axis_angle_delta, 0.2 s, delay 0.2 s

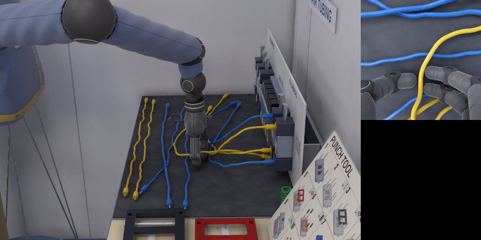R 744 -258 8, 4 0 -100, 9 100 0, 11, tips 0 -18 158, 15 16 160, -15 16 160. Base. Camera 774 -1792 821, -5 91 -40, 100 4 -3

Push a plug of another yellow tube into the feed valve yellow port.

position: -0.1 -0.1 0.3; gripper: 0.0; thumb: 0.0 0.6 0.0; index: 0.0 -0.8 0.0; middle: 0.0 -0.8 0.0
